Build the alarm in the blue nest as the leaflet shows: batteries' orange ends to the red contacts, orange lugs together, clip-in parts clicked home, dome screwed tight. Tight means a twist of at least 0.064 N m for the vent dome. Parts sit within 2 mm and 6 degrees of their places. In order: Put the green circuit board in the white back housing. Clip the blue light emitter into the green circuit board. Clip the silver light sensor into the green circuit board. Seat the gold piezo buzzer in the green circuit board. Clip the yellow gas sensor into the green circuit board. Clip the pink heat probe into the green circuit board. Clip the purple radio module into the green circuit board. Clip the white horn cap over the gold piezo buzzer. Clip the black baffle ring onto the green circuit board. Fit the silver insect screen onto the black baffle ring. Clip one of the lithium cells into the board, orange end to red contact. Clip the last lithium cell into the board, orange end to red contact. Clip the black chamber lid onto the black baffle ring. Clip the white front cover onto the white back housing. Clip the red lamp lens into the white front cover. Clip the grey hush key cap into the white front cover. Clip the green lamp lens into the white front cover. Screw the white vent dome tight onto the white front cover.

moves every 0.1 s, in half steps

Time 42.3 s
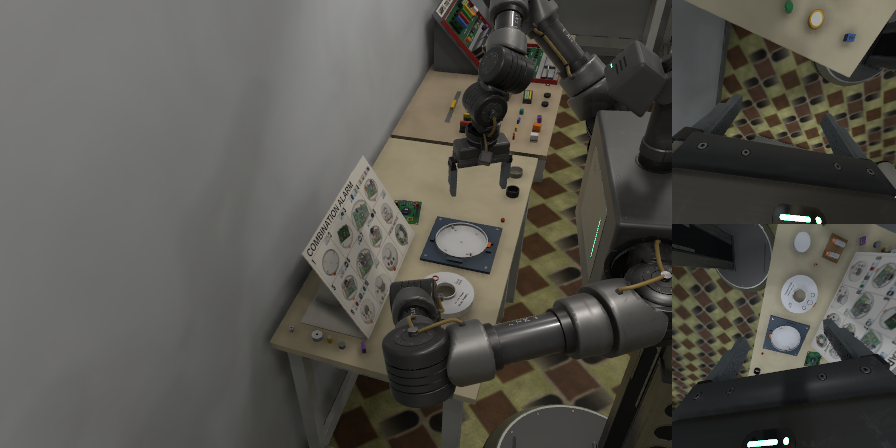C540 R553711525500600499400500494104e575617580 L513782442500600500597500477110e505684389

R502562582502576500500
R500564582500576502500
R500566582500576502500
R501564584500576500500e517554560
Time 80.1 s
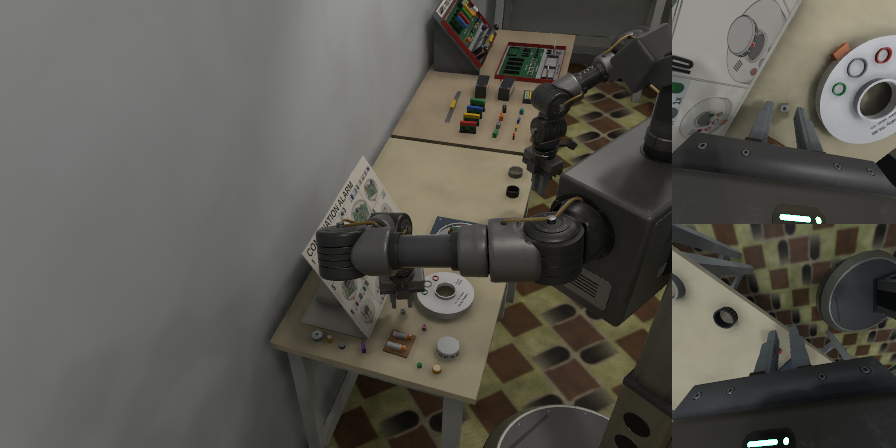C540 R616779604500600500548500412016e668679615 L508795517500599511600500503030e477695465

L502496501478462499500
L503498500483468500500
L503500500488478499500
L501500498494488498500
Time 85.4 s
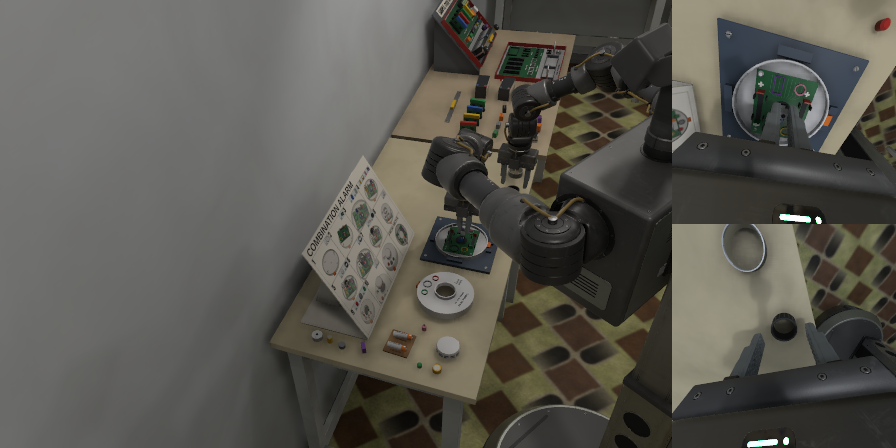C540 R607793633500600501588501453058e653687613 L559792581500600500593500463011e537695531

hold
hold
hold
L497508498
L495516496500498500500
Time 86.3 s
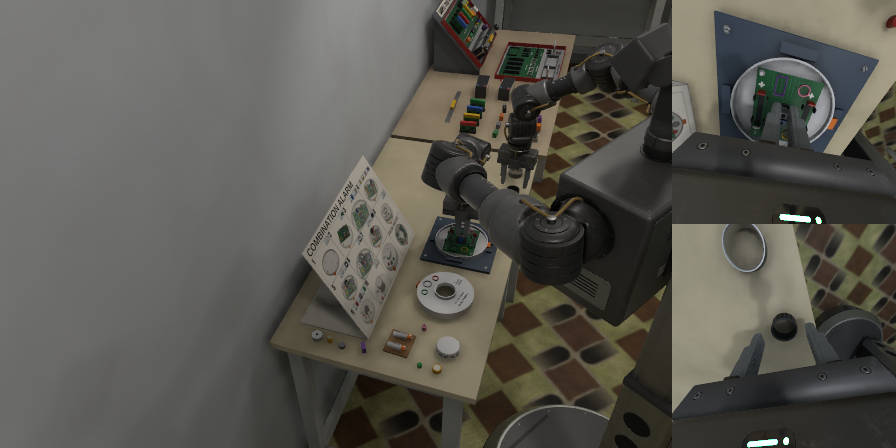C540 R607793633500600501588501453058e653687613 L558795580500600500593500463011e537697530

hold
hold
hold
L501508498
L501514498
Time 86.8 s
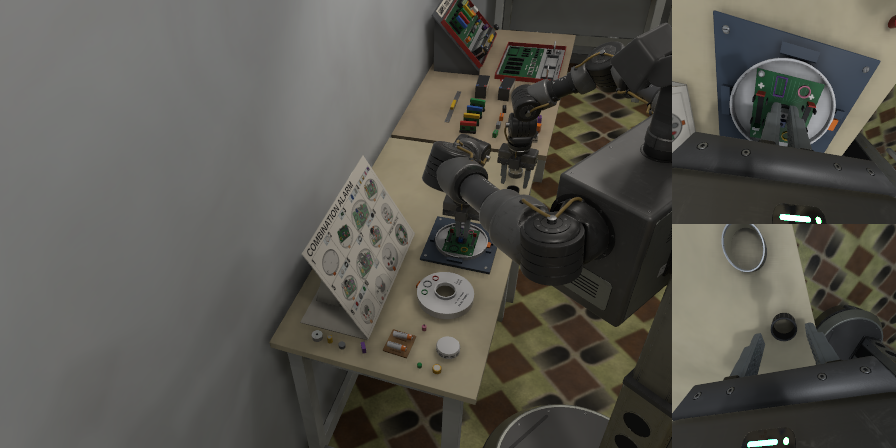C540 R607793632499600501588501453058e653687613 L558796580500600500593500463011e537697530

L501518498
L501520498
L500520500498500499500
L500518500
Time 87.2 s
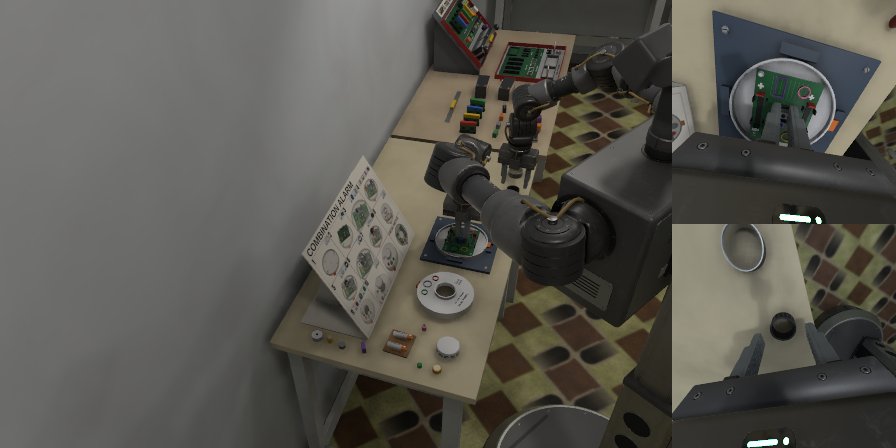C540 R607793632499600501588501453058e653687613 L558796580500600500593500463011e538698531

L501510498
L501500498
L501496498
L500494500
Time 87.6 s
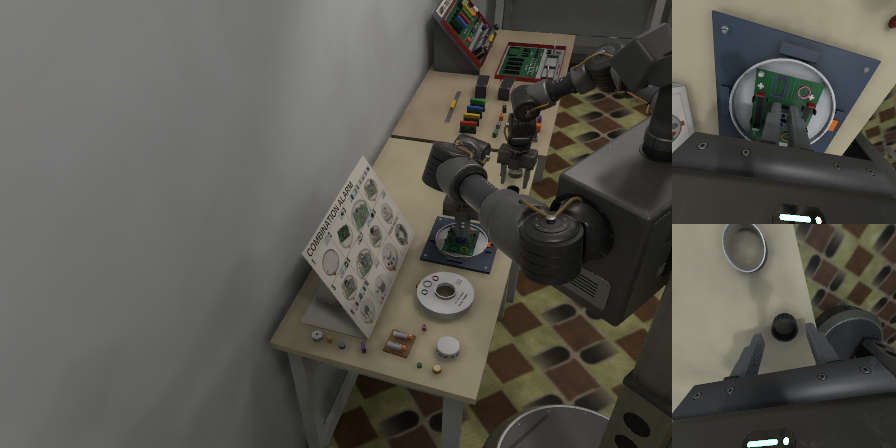C540 R606793633500600500588501453058e653688613 L558796580500600500593500463011e537698530

hold
L501496498
hold
hold
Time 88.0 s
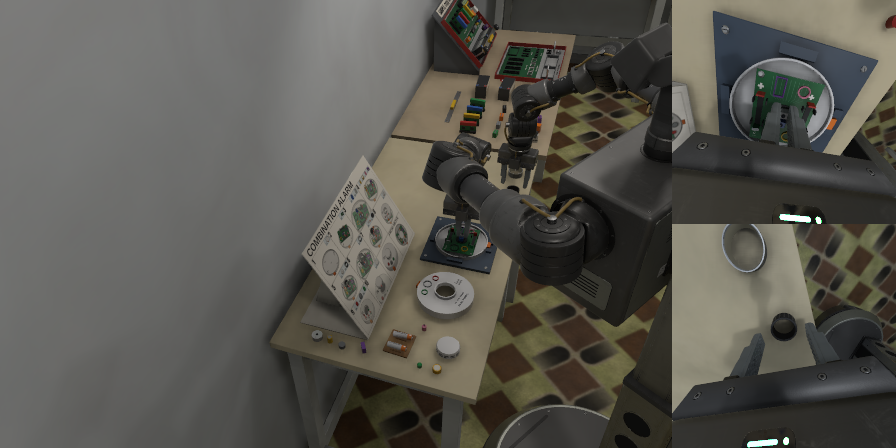C540 R607793633499600501588501453058e653687613 L558795580500600500593500463011e537697530

hold
hold
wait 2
L498502499
L498504499
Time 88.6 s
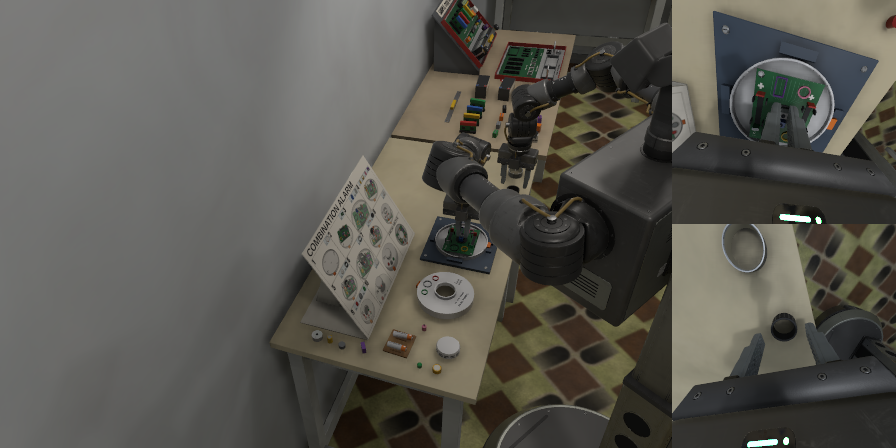C540 R607793633500600501588501453058e653687613 L558795580500600500593500463011e537697530

L498504499
L500504500500500500510
L501502498500500500505
hold
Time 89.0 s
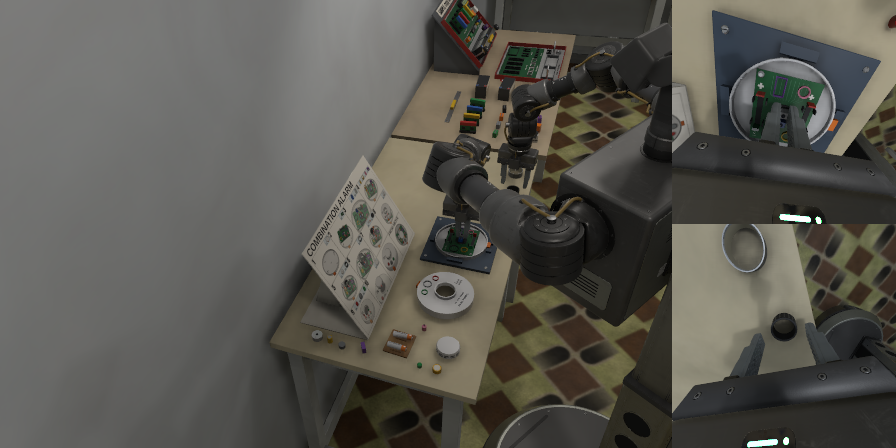C540 R607793633500600501588501453058e653687613 L558796580500600500593500463015e537698530

hold
hold
hold
L500488500
L498476496
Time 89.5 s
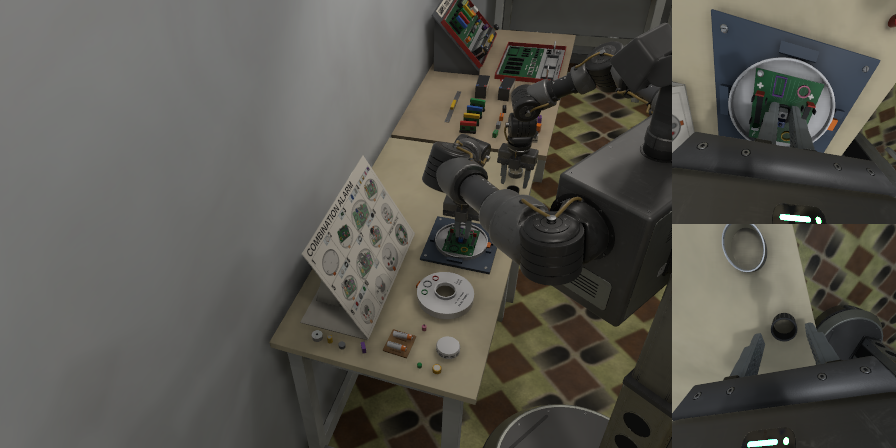C540 R607793633500600501588501453058e653687613 L558795580500600500593500463016e537697530

L493460480500496500500
L486454458500492500500
L477466426500488500500e414470465
L469486400500484500500e404486452
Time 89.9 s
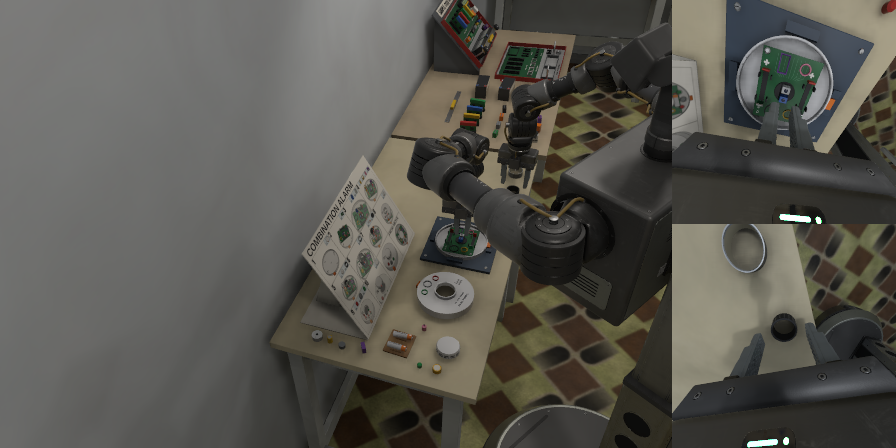C540 R607793633499600500588501453058e653688613 L555788572500600500595500468016e525692526

L467500389498480499500e407500444
L467504386498480499524
L467506386498480499500
L468504388498480499500
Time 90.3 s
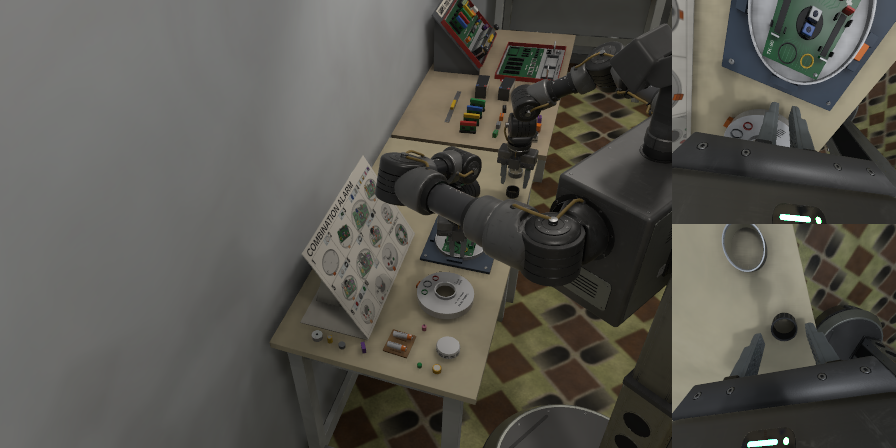C540 R607793633500600500588501453058e653688613 L549788550500600501598500481016e507692514

L467504386498480499500
L467504389498482499500e440506434
L465504388497482500500e442500433
L467502389499480502500
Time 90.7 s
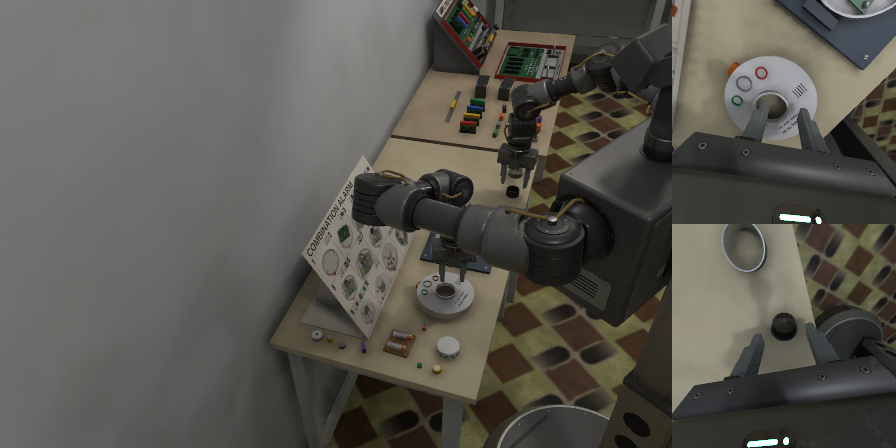C540 R607793633500600501588501453058e653688613 L542788527500600500600500495040e494694500

L468502388500480500500
L468504388498480499500
L465504388498482499500
L467504389500482500500
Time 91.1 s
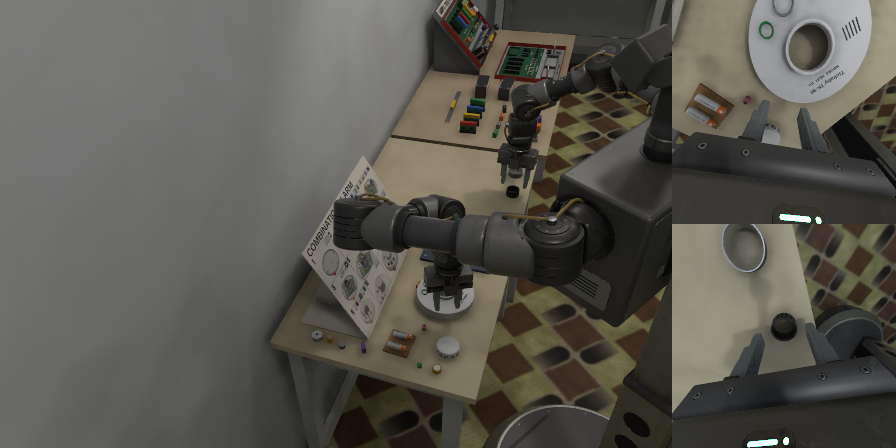C540 R607793633500600500588501453058e654688613 L535789504500600500600500509040e483696483

L467502389500480500500
L467504389497480500500
L470504399497482500500e470500392
L473506408500484500500e483498394
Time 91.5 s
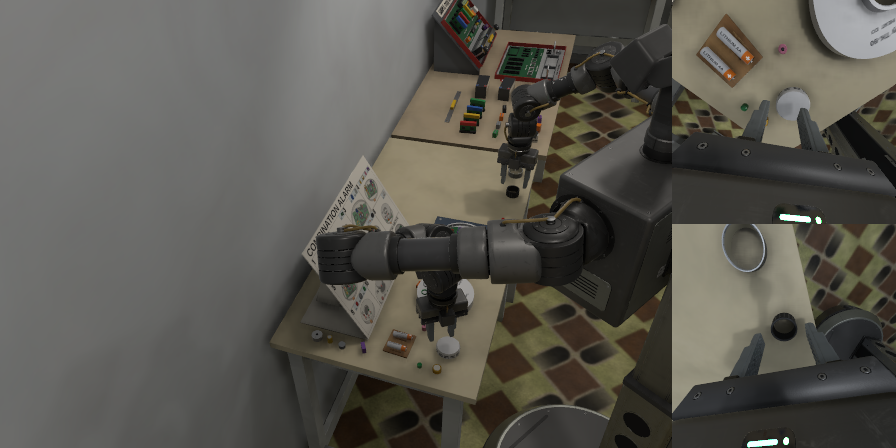C540 R607793632500600501588501453058e654688613 L528790482500600500598500522040e476697461

L479514427500488500500
L486522448500492500500
L491524471
L495520489500498500500
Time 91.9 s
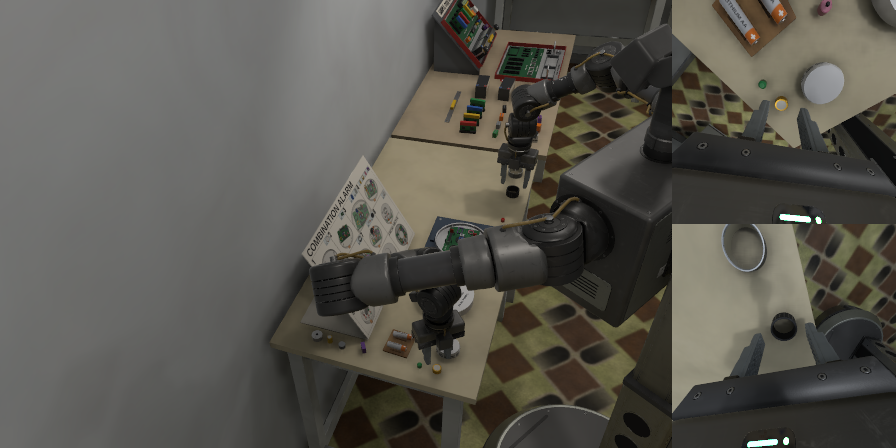C540 R607793632500600501588501453058e653688613 L525793471500600500596500528040e475699444

L498512499
hold
hold
hold
hold
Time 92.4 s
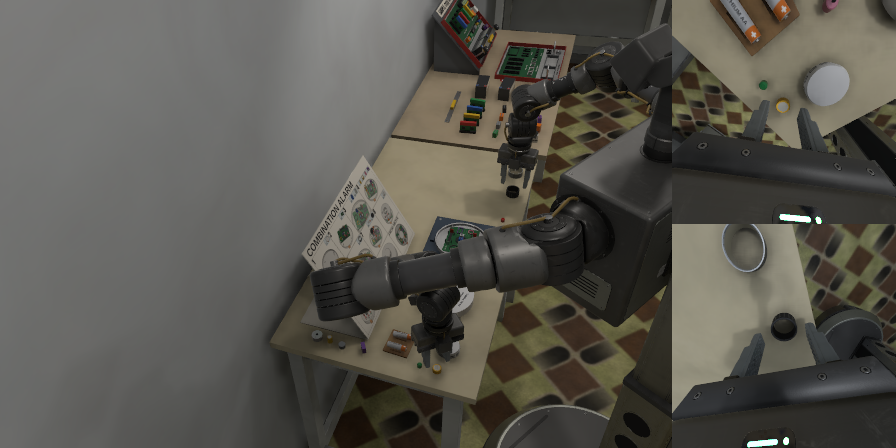C540 R607793633500600501588501453058e653688613 L525795470500600500596500529040e475700443

L501506498
L501514496
L501522496
L502528494
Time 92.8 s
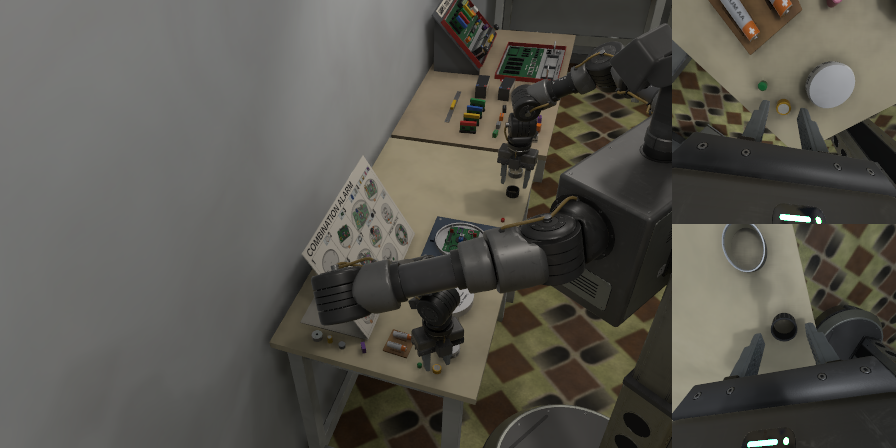C540 R607793633500600501588501453058e653688613 L525798470500600500596500529040e475702442

L502524497
L501516498
L499506502
L500502500
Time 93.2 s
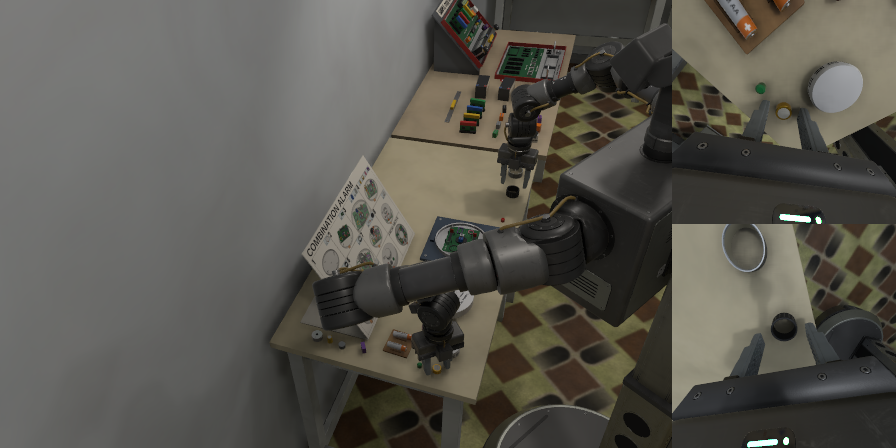C540 R607793633500600501588501453058e653688613 L525801470500600500596500529040e476704441

hold
L500500500499500502472
L500500500
hold
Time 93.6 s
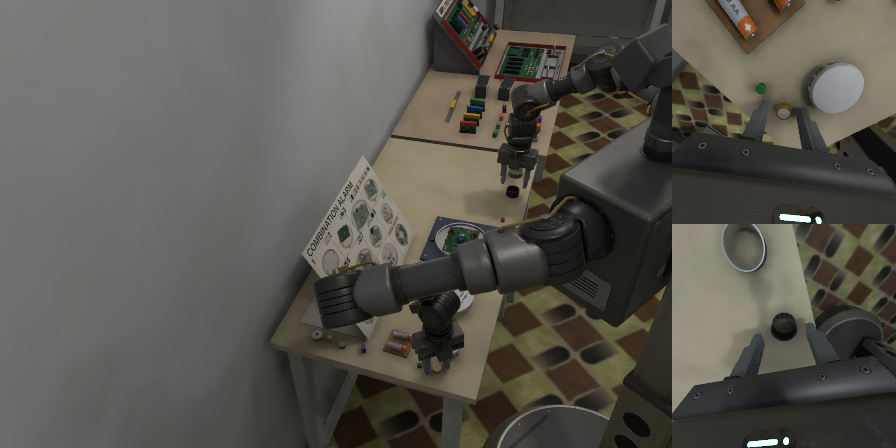C540 R607793633500600501588501453058e653688613 L525801470500600500596500529040e476705442

hold
hold
hold
hold
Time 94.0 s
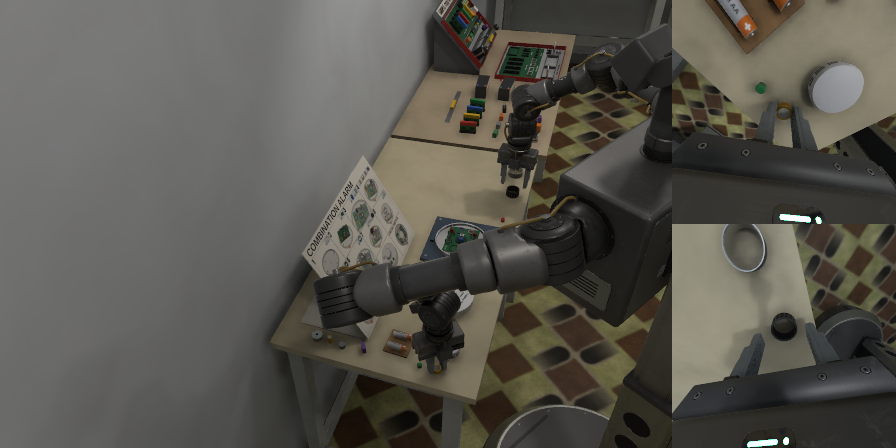C540 R607793632500600501588501453058e653688613 L525801469500600500596500529021e476705443

hold
hold
hold
L500490500
L502476501
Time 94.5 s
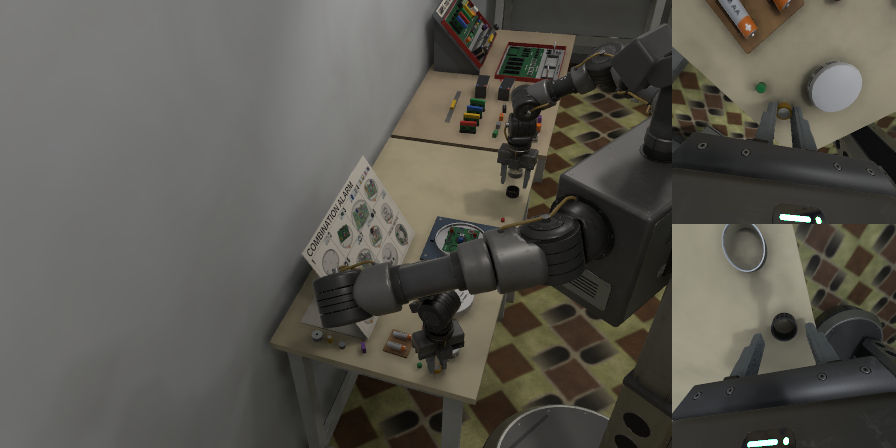C540 R607793633500600501588501453058e653688613 L525800470500600500596500529021e476704443

L503458512
L508446530500502500500
L515456561500506500500
L522474588500510500500
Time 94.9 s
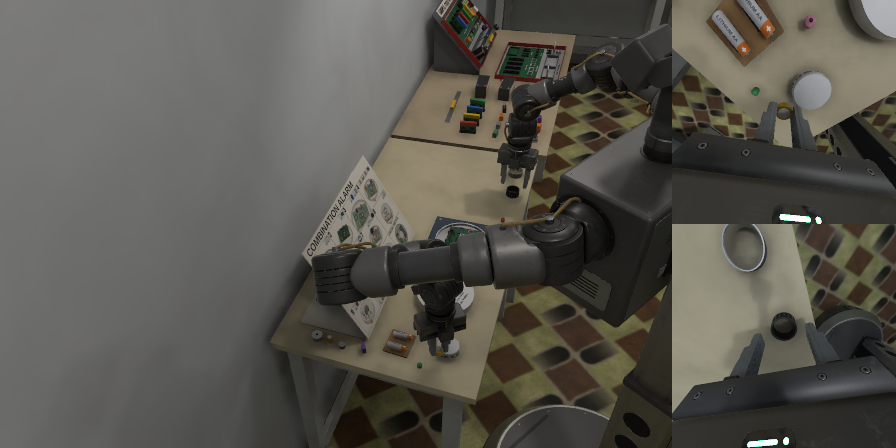C540 R607793632500600501588501453058e653687613 L527791478500600500596500526021e475699452

L527488606500510500500e521486627
L527492609498510499500e529484620
L527492609500510500500e533484608
L527492606500512500500
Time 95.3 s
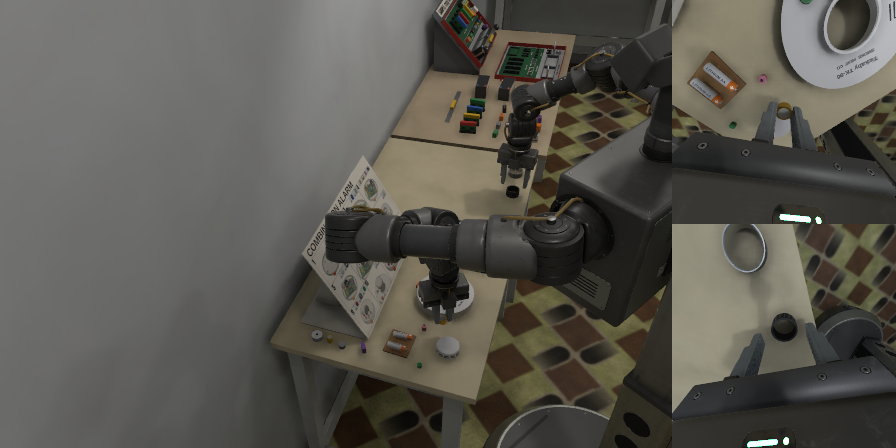C540 R607793633500600501588501453058e653688613 L532789500500600499598500519021e481696476

L528492604502512501500
L527494606501510498500
L527494609501510498500
L525492608500510500500
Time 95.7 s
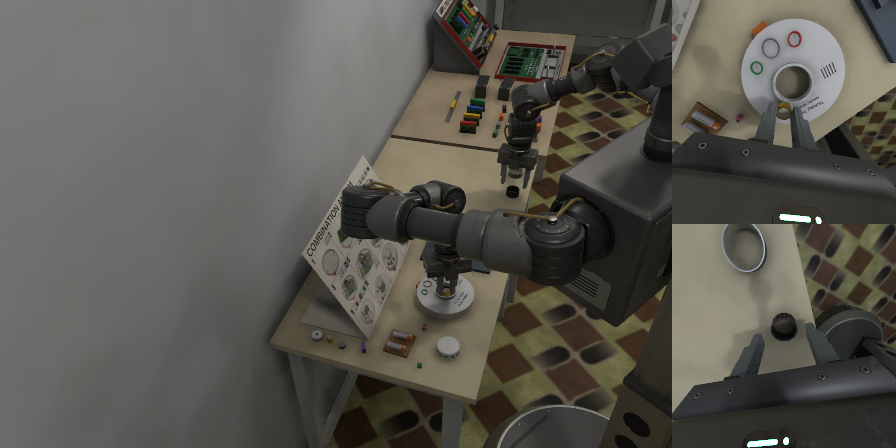C540 R607793633500600501588501453058e653687613 L538788522501600499599500511021e489694493

L528492604502512501500e552484575
L528492604502512501500
L527492606502510501500
L527492606500510500500
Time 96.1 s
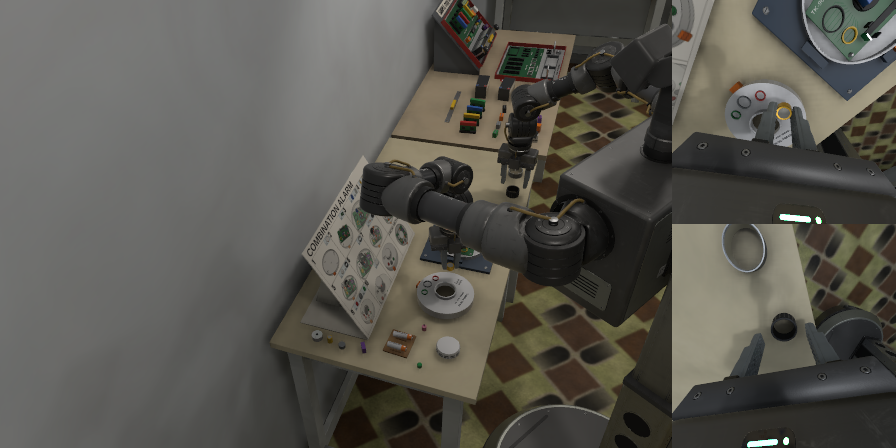C540 R607793633500600501588501453058e654688613 L544787543500600499600500504021e500692507

L527494606501510498500
L526496603503510500500
L524500597502510501500
L521510583502508501500
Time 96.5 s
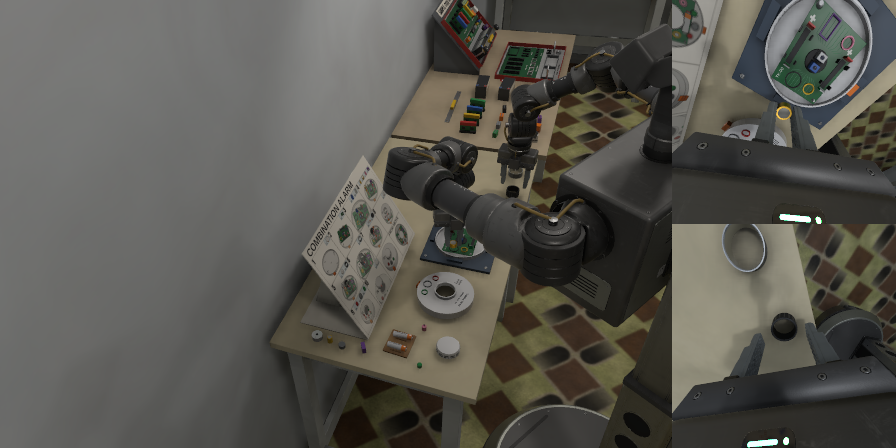C540 R607793633500600501588501453058e653688613 L549786564500600499600500496021e514691519

L514526555502506501500
L506538529
L500534510
L499524502e509510504
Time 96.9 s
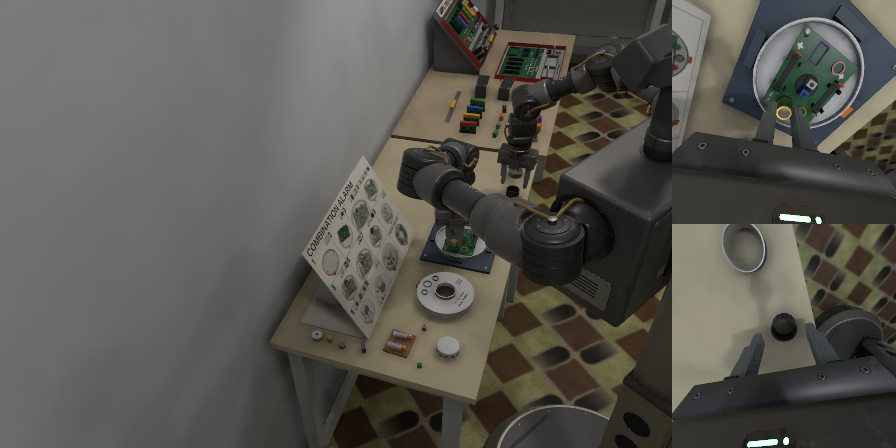C540 R607793633500600501588501453058e654688613 L550793570500600500600500495021e522696524

hold
hold
L501500498
hold
hold
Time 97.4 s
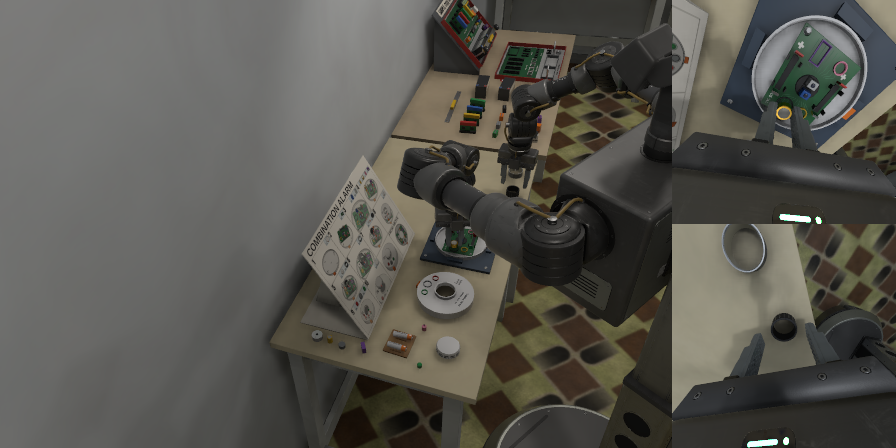C540 R607793633500600501588501453058e653688613 L550794569500600500600500495021e522696524

hold
hold
L500504500
L501510498
L501512498
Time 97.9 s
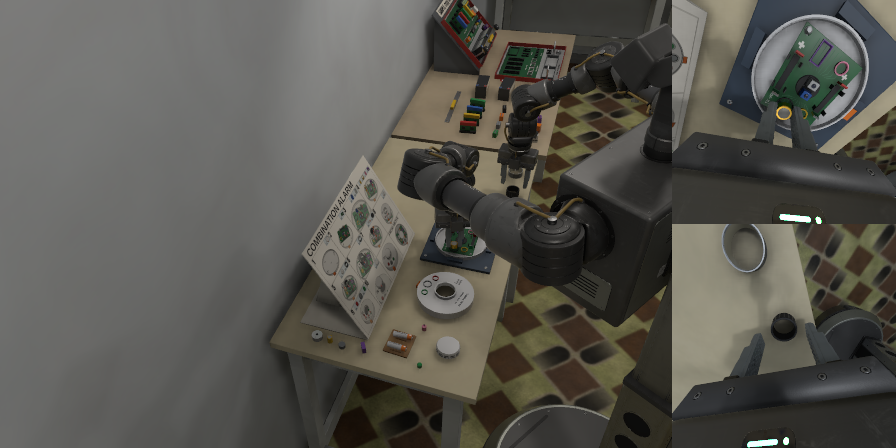C540 R607793633500600501588501453058e653688613 L550795569500600500600500495021e522696524

L500510500
L500508500
L500506500
L500506500
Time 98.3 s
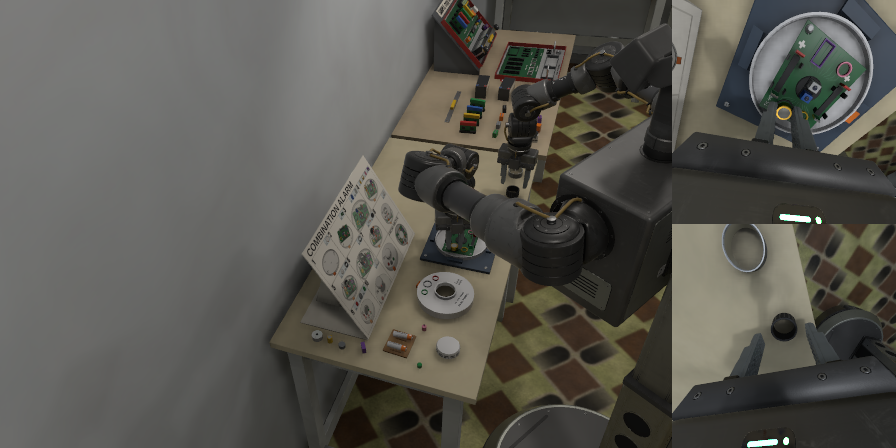C540 R607793633500600501588501453058e653688613 L550796569500600500600500495021e523698524

L498506499
L500506497
hold
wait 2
L498502499
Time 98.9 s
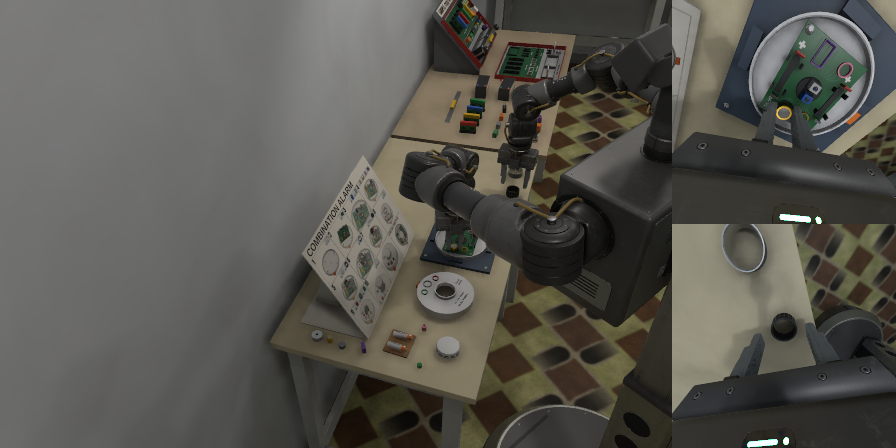C540 R607793633499600501588501453058e653688613 L550797569500600500600500495021e523698524

L498500499498500499510
L498500499500500500506
L500500497500500500500
hold
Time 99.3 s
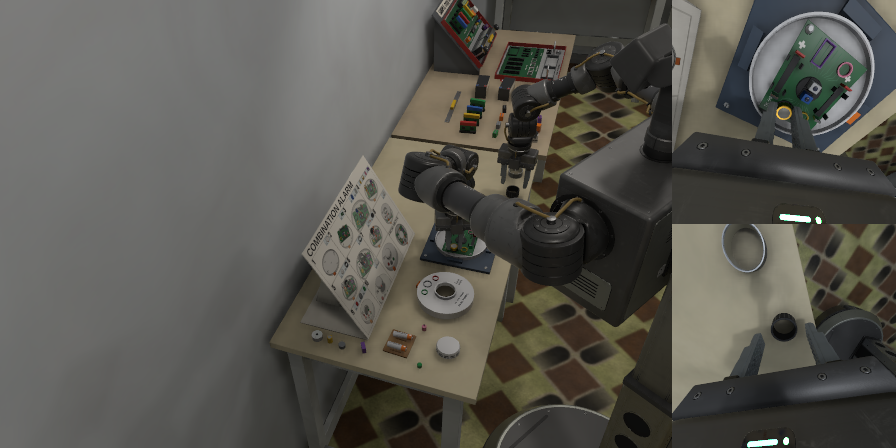C540 R607793633500600500588501453058e653688613 L550797569500600500600500495021e523698524

hold
hold
L500500500
hold
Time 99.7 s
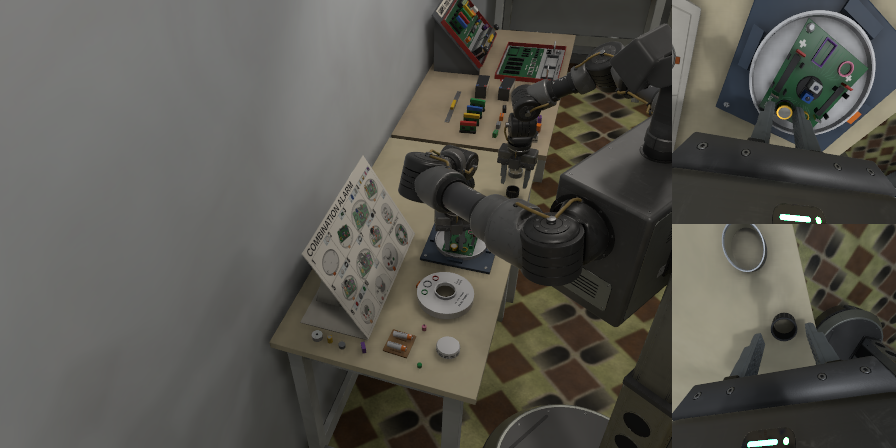C540 R607793633500600501588501453058e653688613 L550797569500600500600500495027e523698524

hold
hold
L501490498
L500476497
L492458487
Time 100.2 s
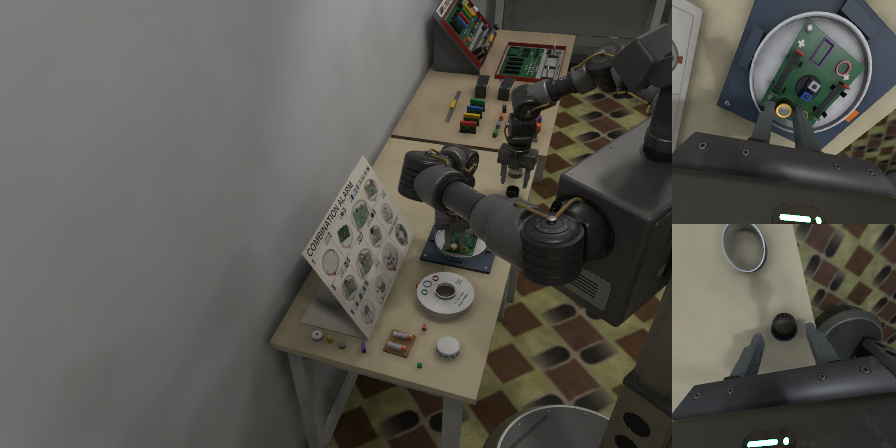C540 R607793633500600501588501453058e653688613 L550795569500600500600500495027e522697524

L480450473503502500500
L460462446503504500500
L446484421504506498500e413480439
L440498409506508499500
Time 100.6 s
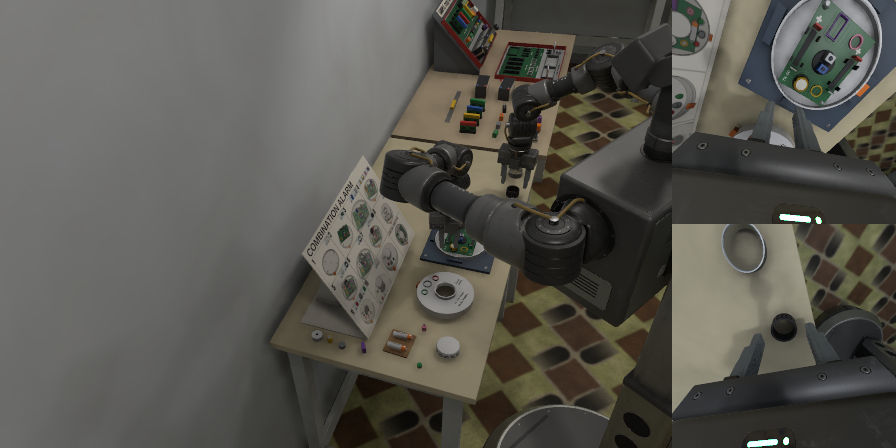C540 R607793633499600500588501453058e653688613 L543788559500600502600500492027e509691516

L440502406506508499497
L440502406506508499500
L440502409504506498500
L438504408503506500500e431496405
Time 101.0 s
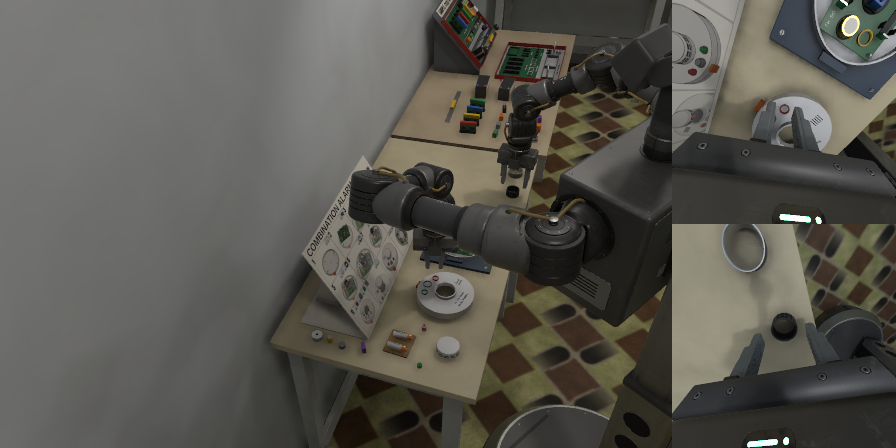C540 R607793633500600500588501453058e653688613 L531788540501600506599500487024e492691498

L440504409504506498500e441492405
L440502409506508499500
L438502408506508499500
L440502409506506499500
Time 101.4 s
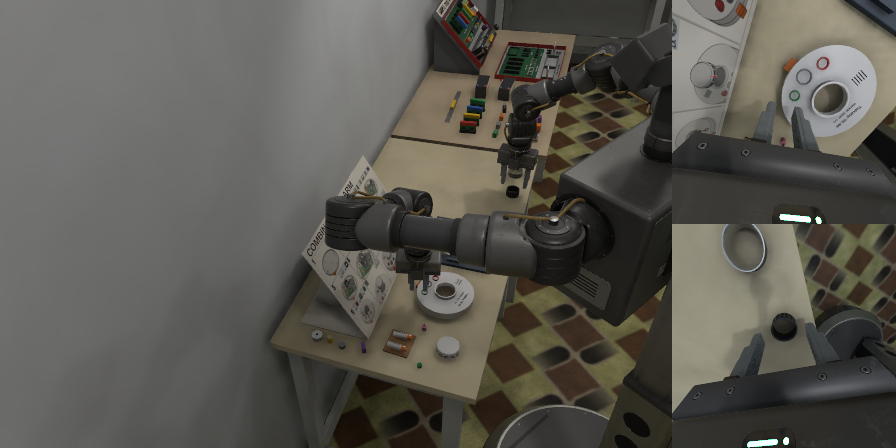C540 R607793633500600500588501453058e653687613 L519788522502599510598500482024e480690476

L441504408504506498500
L442502410504506498500
L438502408506508499500e481488370
L440502409506508499500e491490370
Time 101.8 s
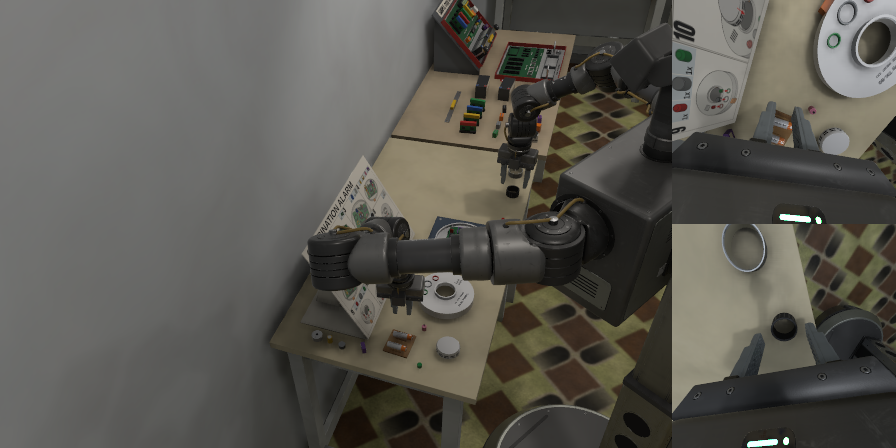C540 R607793633500600501588501453058e653687613 L506789503504599513597500477024e474689450

L438502408506506499500e501492367
L436502411506506499500
L430502419506508499500
L417504437507508498500
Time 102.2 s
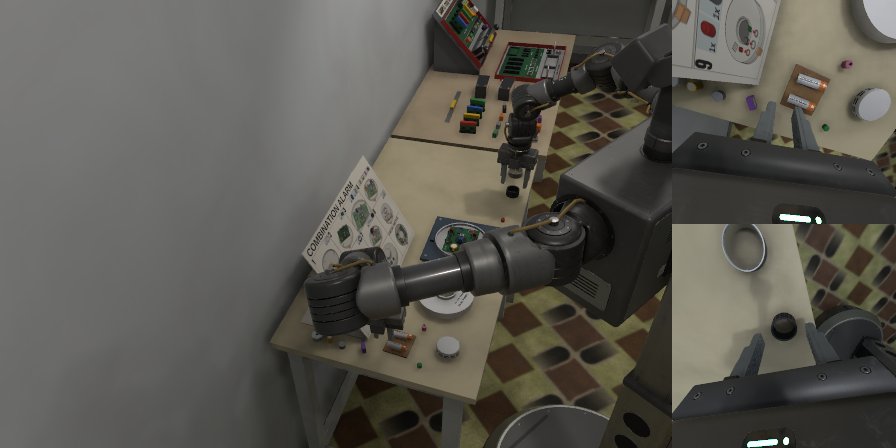C540 R607793632500600501588501453058e653687613 L493790485505598517596500472024e475688424

L406504463507510498500
L403504501507510498500
L405502535506508499500
L416502555506506499500e486496557
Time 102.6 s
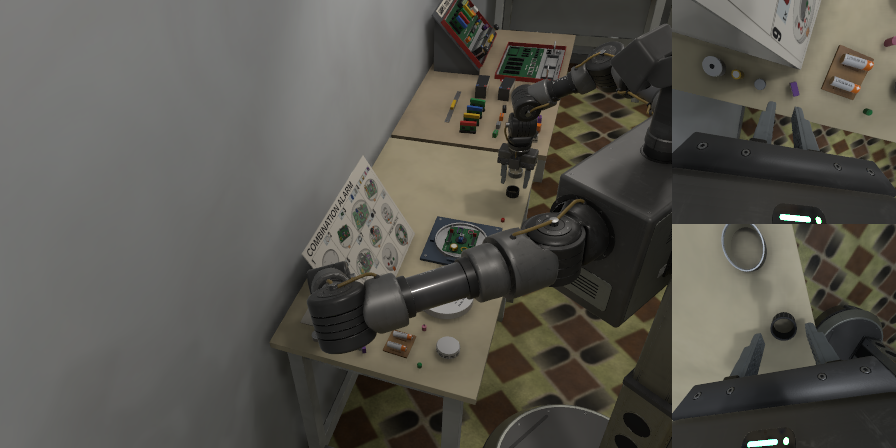C540 R607793632500600501588501453058e653687613 L474790483508597522594500466024e476687419

L429502557503506500500
L445506549503504500500
L460510535503502500500
L476512520
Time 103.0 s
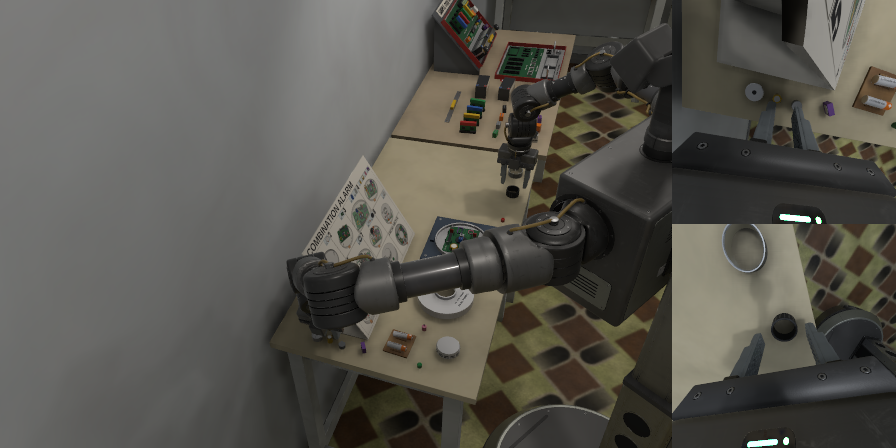C540 R607793633500600501588501453058e653688613 L461792493510597523593499463024e474688430

L487512511
hold
hold
L501500498
